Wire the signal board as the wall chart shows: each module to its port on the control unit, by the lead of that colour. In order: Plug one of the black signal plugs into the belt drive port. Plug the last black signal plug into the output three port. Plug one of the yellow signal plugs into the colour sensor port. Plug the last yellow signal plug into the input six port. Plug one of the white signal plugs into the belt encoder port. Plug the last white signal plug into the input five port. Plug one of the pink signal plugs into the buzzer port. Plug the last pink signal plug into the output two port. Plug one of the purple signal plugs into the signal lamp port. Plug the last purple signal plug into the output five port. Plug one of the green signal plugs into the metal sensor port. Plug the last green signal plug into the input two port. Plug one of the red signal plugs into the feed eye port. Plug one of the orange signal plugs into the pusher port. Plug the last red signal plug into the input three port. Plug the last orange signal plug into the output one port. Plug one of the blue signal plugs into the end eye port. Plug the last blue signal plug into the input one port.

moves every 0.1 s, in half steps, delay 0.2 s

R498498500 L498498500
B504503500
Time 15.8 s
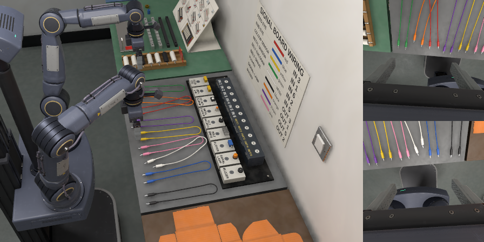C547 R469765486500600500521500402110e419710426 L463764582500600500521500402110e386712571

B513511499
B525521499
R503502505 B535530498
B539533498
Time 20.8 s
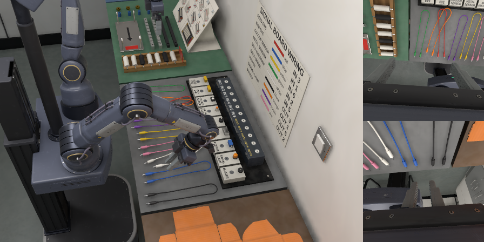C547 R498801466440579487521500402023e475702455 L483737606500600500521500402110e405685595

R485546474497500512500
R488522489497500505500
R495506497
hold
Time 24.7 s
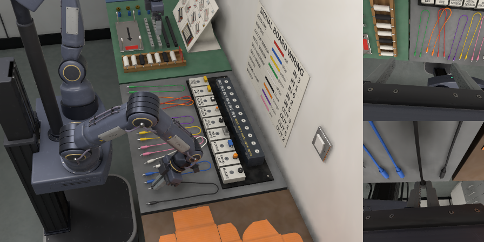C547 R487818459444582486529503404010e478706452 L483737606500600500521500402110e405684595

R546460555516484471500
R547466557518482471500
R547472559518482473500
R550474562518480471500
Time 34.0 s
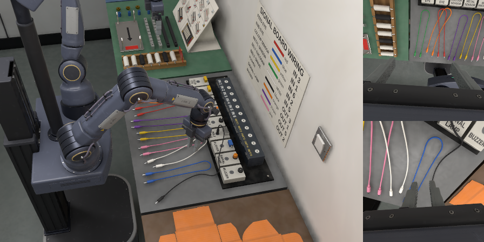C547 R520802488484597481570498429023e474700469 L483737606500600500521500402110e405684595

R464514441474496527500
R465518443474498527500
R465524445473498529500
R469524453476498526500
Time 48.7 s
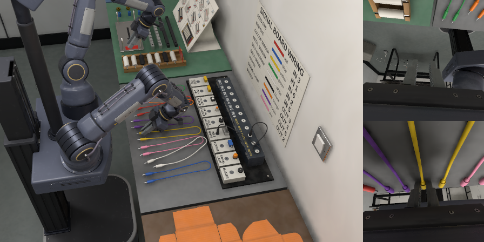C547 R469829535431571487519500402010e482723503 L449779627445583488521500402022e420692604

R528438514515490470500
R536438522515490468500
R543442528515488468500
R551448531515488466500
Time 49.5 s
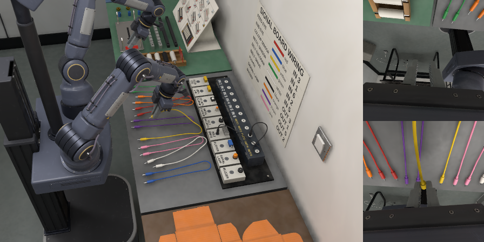C547 R483808544466594496534508406011e468703497 L449779627445583488521500402022e420692604

R561476542517486469500
R563480542517486467500
R563484542517488467500
R565486542519488467500
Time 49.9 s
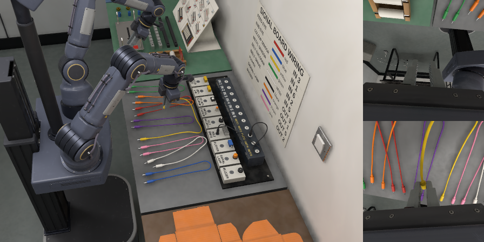C547 R496802553488599506545511411011e465700497 L449779627445583488521500402022e420692604

R566490543519488467500
R567496541519490467500
R566500543519492467500
R567506541517494467500
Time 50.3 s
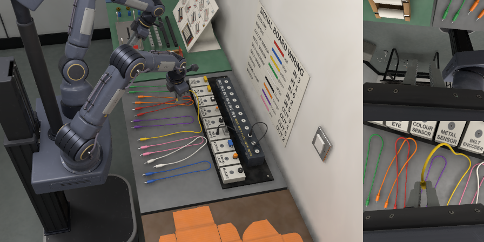C547 R510800563511598519556510418011e464700498 L449779627445583488521500402022e420692604

R569512541519494467500
R569520541520496465500
R568528537520500465500
R557536531517500469500
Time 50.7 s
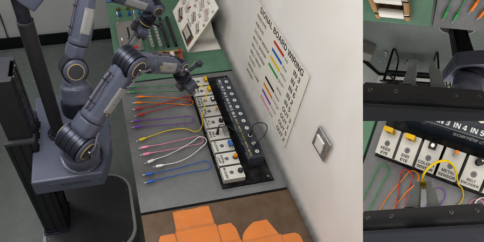C547 R525801572532589533562506422011e466704503 L449779627445583488521500402022e420692604

R545540520514500472500
R526532512510502480500
R513520505507502487500
R504508499
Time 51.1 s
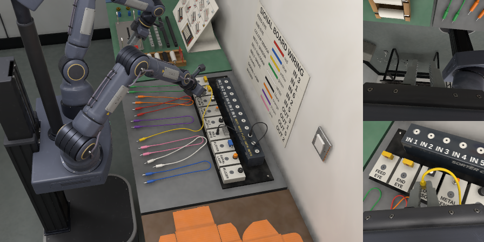C547 R538809579550575543564502423011e466712513 L449779627445583488521500402022e420692604

hold
hold
R498500498
hold
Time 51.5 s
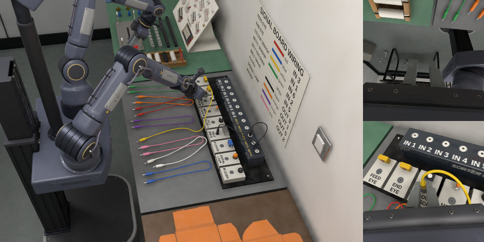C547 R540811580555571545563500423011e464715518 L449779627445583488521500402022e420691604

hold
R500508498
R500518500
R498520498
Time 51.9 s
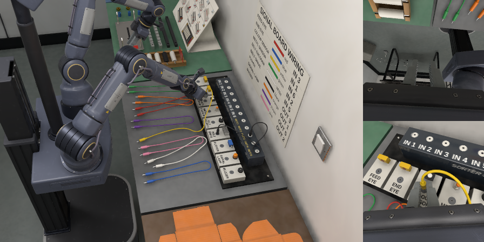C547 R540812580555571545563500422011e465715518 L449779627445583488521500402022e420692604

R498516498
R498508498
hold
hold
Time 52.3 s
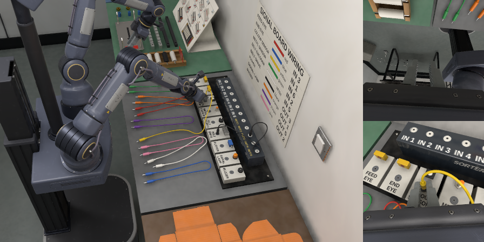C547 R540816580555571545563500422011e465718520 L449779627445583488521500402022e420692604

R498510498
R498518498
R498522498
R498520498
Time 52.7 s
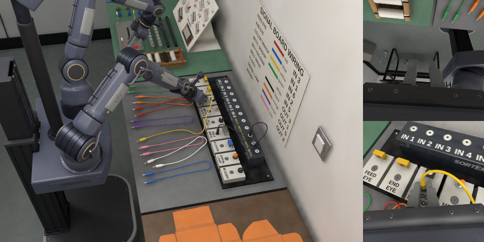C547 R540817581555570545563500423011e465719521 L449779627445583488521500402022e420692604

R498520498
R498512498
R498504498
R498496498
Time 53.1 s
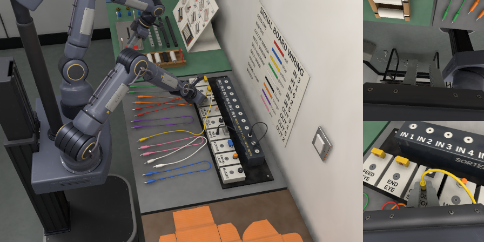C547 R540819581555570545563500422011e465720521 L449779627445583488521500402022e420692604

R498494498
hold
hold
R498494498
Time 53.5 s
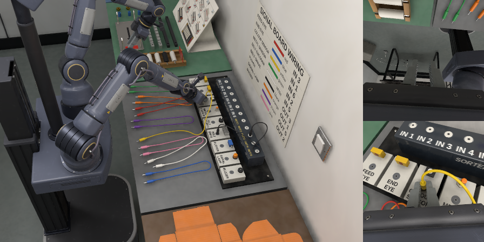C547 R540819581554571545563500423011e466720521 L449779627445583488521500402022e420692604

R498494498500500498514
R498494498500500498512
hold
hold
R495498495
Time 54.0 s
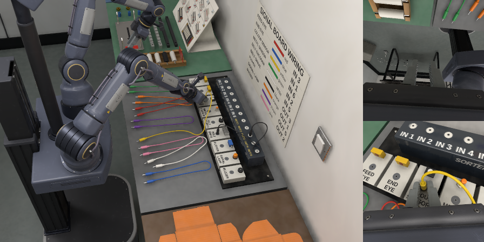C547 R540818581555571545563500422022e465720521 L449779627445583488521500402022e420691604

R490490492496500507500
R481480484491502514500
R469470471485504521500
R457462464482504529500
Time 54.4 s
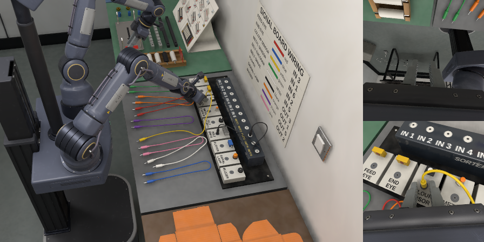C547 R538816579552575542563501422023e466716518 L449779627445583488521500402022e420691604

R453462461481504533500
R452466459479504532500
R448472456478502534500
R445476453478502534500
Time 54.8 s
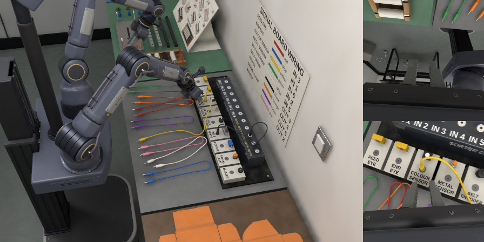C547 R530809572537588531560503420023e467710509 L449779627445583488521500402022e420692604

R445482451478504534500
R447488454479504532500
R447492454479504532500
R445494453479504532500
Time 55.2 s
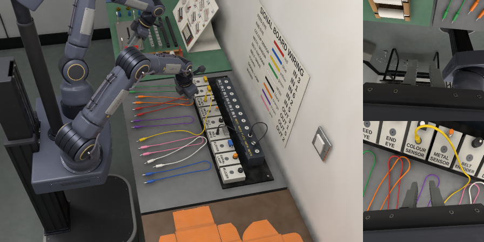C547 R518805562512598514557504418023e468705502 L449779627445583488521500402022e420692604

R445500451479504532500
R445504451478504534500
R445506451478504534500
R446508454479504532500
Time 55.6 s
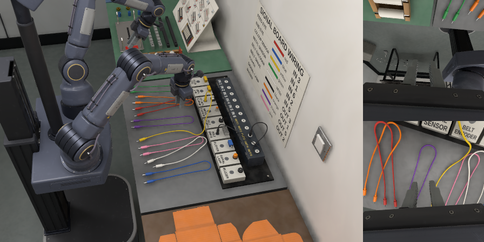C547 R508804553492600500554504416023e469705501 L449779627445583488521500402022e420692604

R446514454479504532500
R446518456478504534500
R448520456479504532500
R450522457479504532500
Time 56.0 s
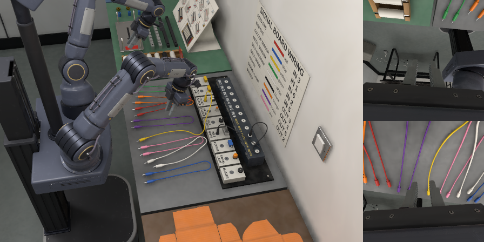C547 R496807543468594485550504414023e472709501 L449779627445583488521500402022e420692604

R451526461479504532500
R453528463479504532500
R461524471482502525500
R472520480488502518500
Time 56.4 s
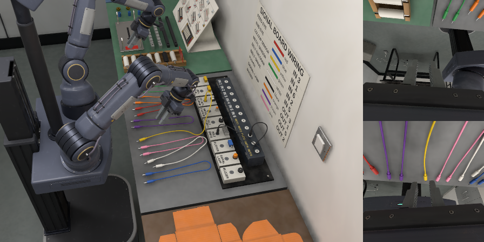C547 R486812535446580473547501412023e477716503 L449779627445583488521500402022e420692604

R486510491
R495502497500500502500
hold
R498500498
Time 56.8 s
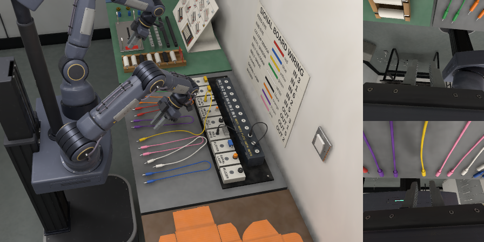C547 R481816532438571468546500411023e481722505 L449779627445583488521500402022e420692604

R497500495500500500500
R482506488
R465516480500498500500
R449532473500496500500
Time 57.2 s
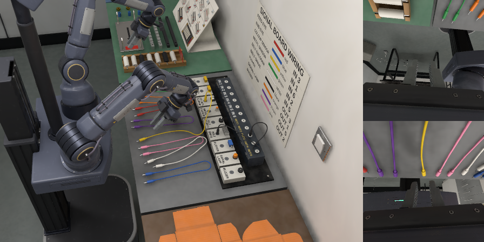C547 R480816531437571468546500411023e480721505 L449779627445583488521500402022e420692604

R445544470500496500500
R458548475
R477542485
R491528494500500500500
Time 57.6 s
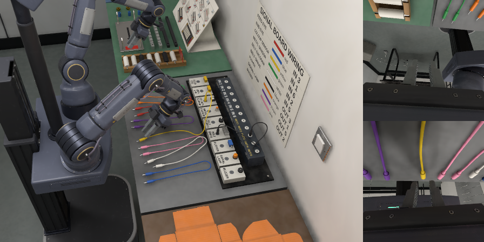C547 R470824526438571466548500412023e480720505 L449779627445583488521500402022e420692604

R497516497
hold
R498500498
R498498498500500500478
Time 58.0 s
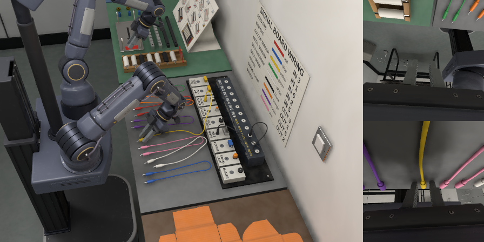C547 R469829525438571466548500412023e481724506 L449779627445583488521500402022e420692604

hold
hold
R498500498
hold
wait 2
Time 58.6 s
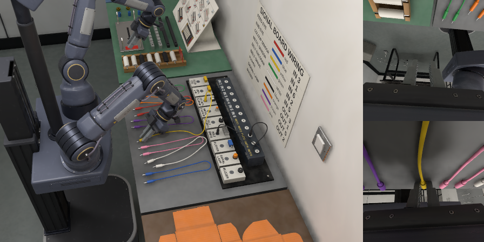C547 R469829525438571466548500412011e481724506 L449779627445583488521500402022e420692604

hold
R510478500503500495500
R527456506509498488500
R550436513515498479500
R570426517516498473500
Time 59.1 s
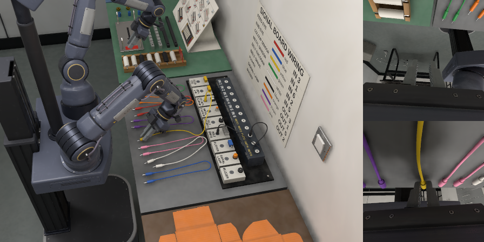C547 R472825526441574468549500413011e479719504 L449779627445583488521500402022e420692604

R582426520518498471500
R591430522518498471500
R593440522518498471500
R593446522518498471500
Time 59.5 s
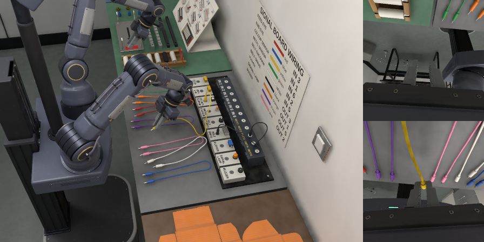C547 R486811530456587476550502413011e475710498 L449779627445583488521500402022e420692604

R599446523519498469500
R605446527521498468500
R607452527521498468500
R609454525522498466500
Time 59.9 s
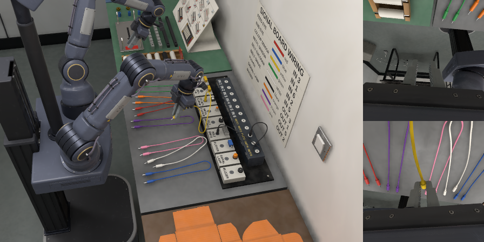C547 R511798536480597491552503415011e473704493 L449779627445583488521500402022e420692604

R610458523520498465500
R609460525522498466500
R613464528522498466500
R615466527522498466500
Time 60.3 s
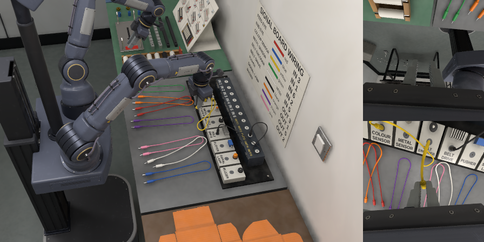C547 R532790541501600504554503416011e474705491 L449779627445583488521500402022e420692604

R615474529522498466500
R615482529522496464500
R609498527522496466500
R603514524522496466500
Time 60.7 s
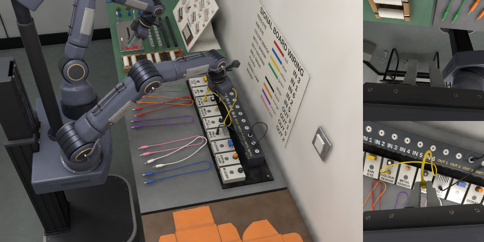C547 R559783548528594521556502417011e480712491 L449779627445583488521500402022e420692604

R582546518521496468500
R555574512521496470500
R523584505518496473500
R502580498515496477500
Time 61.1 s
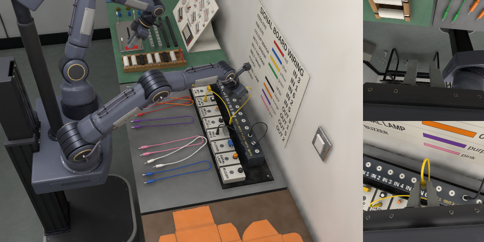C547 R577789552545583534559501419011e486719491 L449779627445583488521500402022e420691604

R493554496510498484500
R491532496506500493500
R494514499502500498500
hold
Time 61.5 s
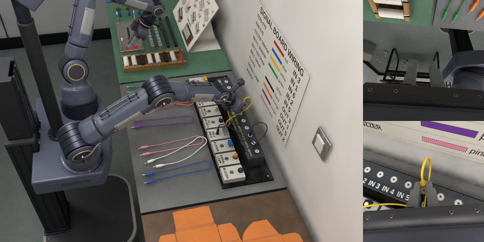C547 R578803553556572542560499420011e489723488 L449779627445583488521500402022e420691604

R497500497
hold
hold
R498502498500514500500
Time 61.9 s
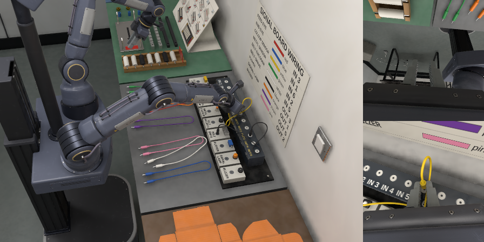C547 R578804553556571542560500420011e489724488 L449779627445583488521500402022e420691604

R498504498500528500500
R496502501500534498500
R498498500500534498500
R498498500500522500500
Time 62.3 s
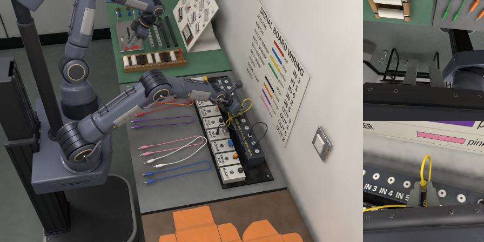C547 R578805553561571535550500413011e486722495 L449779627445583488521500402022e420691604

hold
hold
hold
R498502498
